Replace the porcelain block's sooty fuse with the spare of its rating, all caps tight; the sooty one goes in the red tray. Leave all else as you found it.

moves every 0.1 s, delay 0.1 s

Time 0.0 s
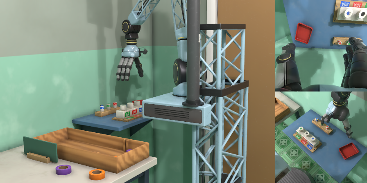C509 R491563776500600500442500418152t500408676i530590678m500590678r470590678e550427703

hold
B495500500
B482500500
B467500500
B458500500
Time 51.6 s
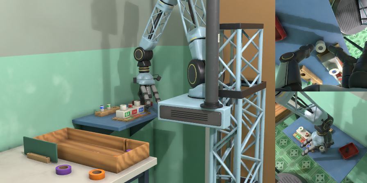C509 R509601754503600494535494407041t500466676i530624657m500531678r470624657e557436716

R500504500t500504501m500497501r500501499
R500502500t500504501m500498502
Rm500496500
Rt500505500m500495500
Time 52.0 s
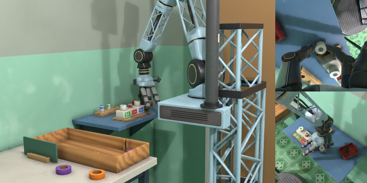C509 R509603754503600494535494407032t500470676i530624658m500526678r470622659e555437717

Rt500501500m500499500
Rt500505498i500499500m500492497r500501499
R500499500t500509497i500496503m500486495r500497502
R500493500t500512496i500493506m500482493r500494505
R500484500i500493505r500493506
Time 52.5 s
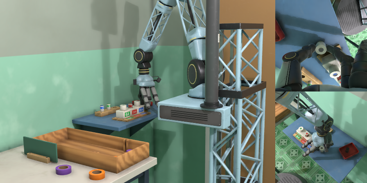C509 R509603754503600494535494407028t500473676i530617663m500524678r470618663e556437717

R500472500i500494504r500494504
R500464499500501500500i500495503r500495503
R499462497500503500500i500492505r500495503
R495466493500505500500i500492505r500493504
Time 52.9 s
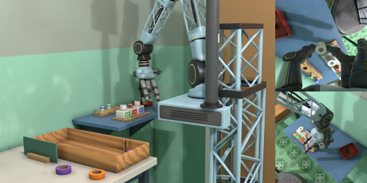C509 R509590754502600495534494406027t500473676i530610669m500523677r470609669e560433708

R488475483499507500500i500492505r500492504
R481483473499507500500
R475492465500508500500i500497502r500494503
R472498461500508500500r500493503
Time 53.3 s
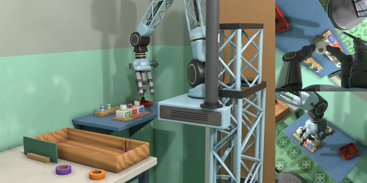C509 R502580745502600495524494403027t500473676i530601674m500523677r470601673e562428696

R473501462499508500500
R476501465499507500500i500500499
R481503473499506501500
R487506481499504501500t500512496i500499500
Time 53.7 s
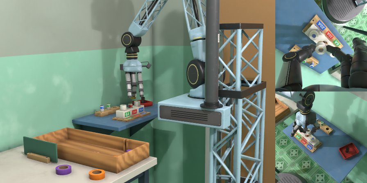C509 R491580729501600495513495401027t500473676i530600674m500523677r470595676e558428691

R493509490499502500500i500496502
R497509496499501500500
hold
R501501500
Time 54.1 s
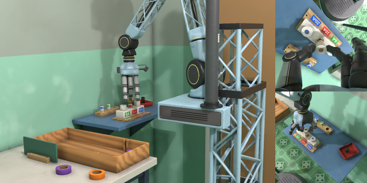C509 R488584725501600494509494401027t500473675i530597676m500523677r470595676e556428693

hold
hold
R500503500
R500505500
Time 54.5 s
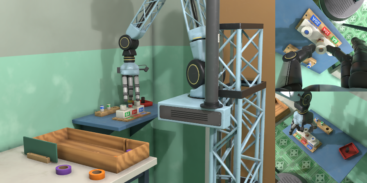C509 R488584725501600494509494401027t500473675i530596676m500523677r470595676e556429693

R500506500
R500506500
R500508500
R500510500
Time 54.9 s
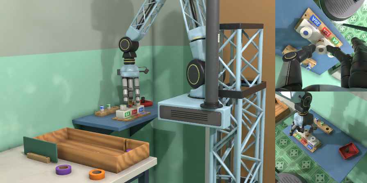C509 R488587725501600493509493401027t500473675i530596676m500523677r470595676e554429695

R500510500
R500510500
R500508500
R500506500
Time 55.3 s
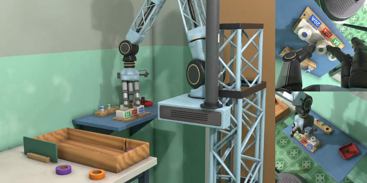C509 R488591725501600493509493401027t500473675i530596676m500523677r470595676e552431699

hold
hold
hold
R500501500500510500500t500512496i500498500m500480494
R500501500500522500500t500513496m500480493
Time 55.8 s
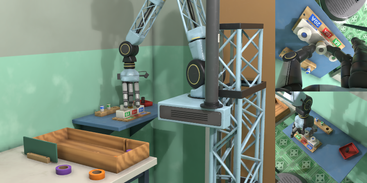C509 R488592725501600494509494401027t500473675i530596676m500524677r470595676e551431700

R501501500500534500500
R501501500500543500500
R501501500500547500500
R500501500500547500500
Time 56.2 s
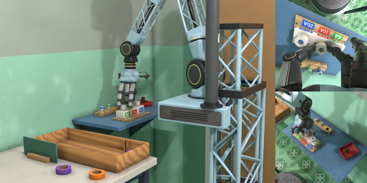C509 R488592725498600494463494407027t500474675i530594676m500524678r470595676e551430696

R500501500500545500500
R500501500500543500500
R500501500500541500500
R500501500500540500500
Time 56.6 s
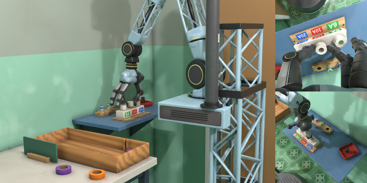C509 R488592725495600497413494451027t500474675i530594676m500524678r470595676e549429692

R500501500500540500500
R500501500500540500500
R500501500500539500500
R500501500500539500500
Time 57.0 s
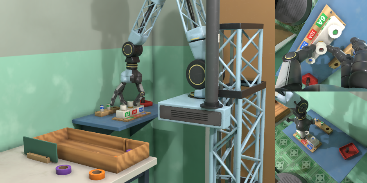C509 R488592725494600501401494509027t500474675i530594676m500524678r470595676e548429688

R500501500500539500500
R500501500500539500500
R500501500500538500500
R500501500500538500500
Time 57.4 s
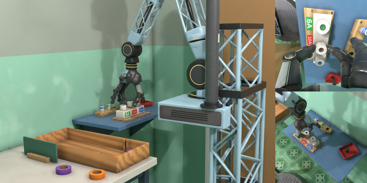C509 R488592725495600504422494562027t500474675i530594676m500524678r470595676e546429685

R499501500500539500500
R499501500500540500500
R499501500500541500500
R499501500500541500500
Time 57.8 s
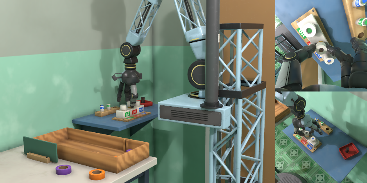C509 R488592725498600505469494595027t500474675i530594676m500524678r470595676e543429682

R499501501500542500500
R499501501500543500500
R499501501501543500500
R499501501501544500500
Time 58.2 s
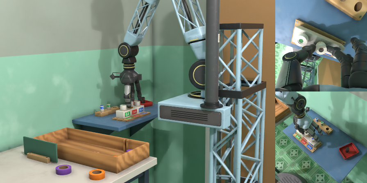C509 R488592725502600505531494595027t500474675i530594676m500524677r470595676e540430679

R499501501500546500500
R499502501500547500500
R499501501500547500500
R500501501500548500500
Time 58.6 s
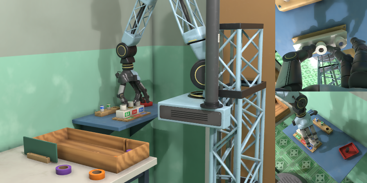C509 R488593725505600503584494554027t500474675i530594676m500524677r470595676e535431677

R500502502500548500500
R500501502500548500500
R500501502500548500500
R500501502500541500500
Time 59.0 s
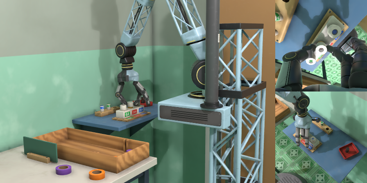C509 R488593725506600499599494486027t500474675i530594676m500524678r470595676e531432674

R499501501500532500500t500511496m500482494
R499501501500521500500t500505499m500492498
R500501502500512500500t500499500m500499500
R500501501500506500500m500500499
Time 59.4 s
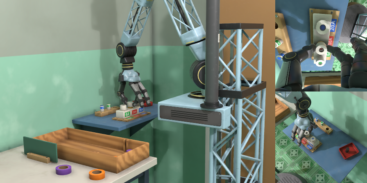C509 R488593725505600496580494441028t500474675i530594676m500525678r470595676e529433672

Rt500499500m500500499
Rt500499500m500500499
Rt500498500i500502499m500501500r500502499
Rt500495500m500504501
Rm500504501
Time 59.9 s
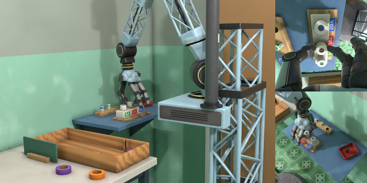C509 R488593726505600496577494437032t500472675i530595676m500527677r470595676e528433672

R500499500500493500500t500497500i500504498r500504498
R500498500500482500500i500514493r500516491
R500496500500470500500i500516491r500520488
R500495499500459500500t500499500i500519488r500519488
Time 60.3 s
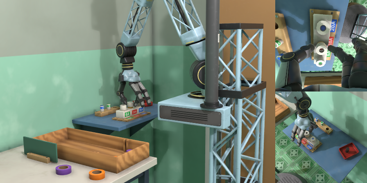C509 R488593726505600497584494447039t500468675i530601673m500531678r470602672e529433672

R500497499500453500500i500516489r500513491
R500499499500452500500r500508494
R500500500500453500500i500505495
R500500500500453500500i500502498r500502498
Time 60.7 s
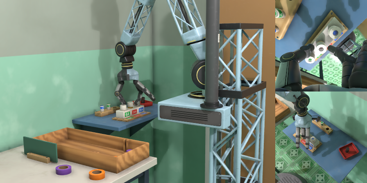C509 R488591725506600501599494511040t500467675i530622659m500531678r470623659e534431674

R500500499500453500500i500502498
R501499499500454500500i500505496
R501499499500455500500r500503497
R501500499500456500500i500502498r500503497
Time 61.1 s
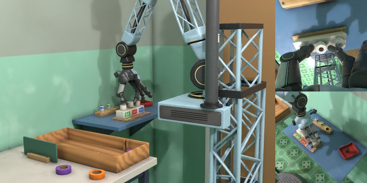C509 R488591725504600505567494574040t500467675i530623659m500531678r470622659e538430677

R500501499500457500500t500499501
R501500500500459500500
R501500500500460500500
R501500500500461500500r500504496
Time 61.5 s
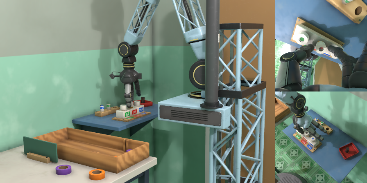C509 R488591725501600506508494599041t500467676i530624657m500531678r470622659e542429679

R501500500500462500500
R500499501500462500500
R500499501500463500500
R501500500499464500500
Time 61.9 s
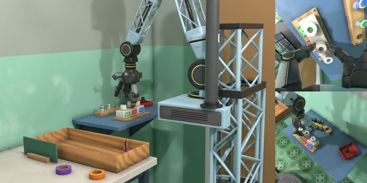C509 R488591725497600506451494587041t500467676i530624657m500531678r470622659e545429681

R501500500499463500500
R500500501500463500500
R500500501500463500500
R501500500500463500500
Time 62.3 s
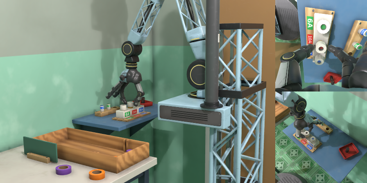C509 R488591725495600503412494547041t500467676i530624657m500531678r470622659e547428684

R501500500500462500500
R500500501500462500500
R500500501500462500500
R500500501500462500500
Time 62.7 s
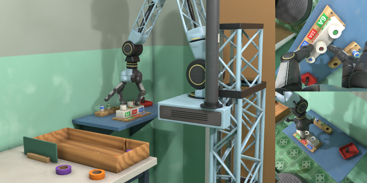C509 R488591725494600500401494492041t500467676i530624657m500531678r470622659e549429687

R500500500500460500500
R500500500500459500500
R500500501500458500500
R500500501500457500500
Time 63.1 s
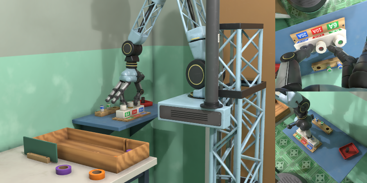C509 R488591725495600497423494436041t500467676i530624657m500531678r470622659e550429691

R499501501500456500500
R499502501500455500500t500501500m500499500r500503498
R500502500500461499500t500505500m500496500
R500502500500470499500m500495500
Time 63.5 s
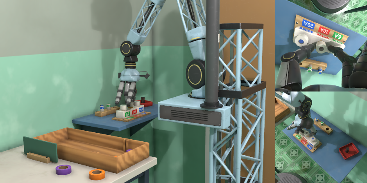C509 R488592725498600494480494402040t500468676i530624657m500531678r470623659e550430696

R500501500500482500500t500505500m500495500
Rt500505500m500495500
Rt500502499m500497499
Rt500507498i500496503m500490497r500496504
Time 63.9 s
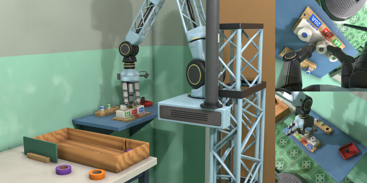C509 R488592725501600494510494401031t500472676i530624657m500526678r470625657e550431698

Rt500512496i500493506m500483494r500493506
R500500500500507500500t500514495i500492506m500480492r500493506
R500500500500517500500t500515495i500492506m500479492r500492506
R500500500500529500500i500492506r500492506
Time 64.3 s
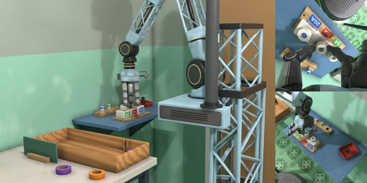C509 R488592725500600494505494400028t500474676i530618662m500525678r470619662e550431698

R500499500500539500500i500492505m500480493r500492506
R501499500500544500500i500492505r500492505
R501500500500544500500i500492505r500492505
R500500500500543500500i500492505r500493504
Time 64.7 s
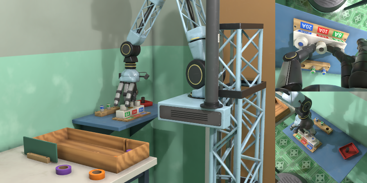C509 R488592725497600495453494412028t500474676i530608669m500525678r470609669e549430694

R500499500500542500500i500492505r500492504
R500499500500541501500t500513496i500492504
R500500500500540501500r500494503
R500499500500540500500r500495502
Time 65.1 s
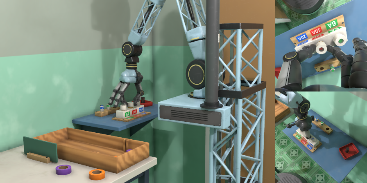C509 R488592725495600497409494458028t500474676i530599675m500525678r470600674e549429690

R499499500500539500500
R499500500500538500500
R500500500500538500500
R500500500500538500500
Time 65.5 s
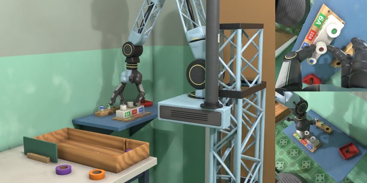C509 R488592725494600501401494516028t500474676i530596676m500525678r470595676e547429687

R500500500500538500500t500514495i500498501
R499500500500538500500
R499500500500538500500
R499500500500538500500
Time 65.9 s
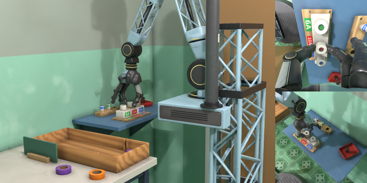C509 R488593725496600504427494568028t500474676i530595676m500524678r470595676e545429683

R499500501500539500500
R500500501501539500500
R499500501501540500500
R499500501500541500500
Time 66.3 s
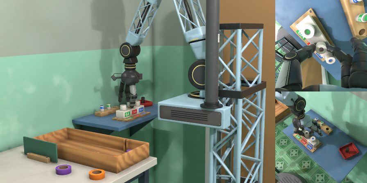C509 R488593725499600506477494597027t500473676i530594677m500524678r470595676e542429680

R499500501500542500500
R500500501500542500500
R499500501500543500500
R499500501500545500500
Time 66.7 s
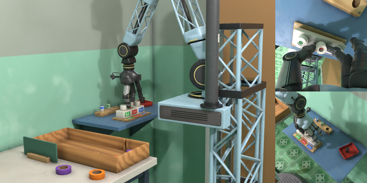C509 R488593725502600505539494592028t500473676i530594677m500524678r470595676e538430678

R499500501501546500500
R500500501501546500500
R500500501500547500500
R500500502500547500500
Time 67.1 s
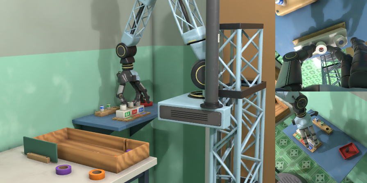C509 R488593725505600503589494546027t500474676i530594677m500524678r470595676e534431675

R500500502500547500500
R500500501500548500500
R500500501500545500500
R500499501500536500500
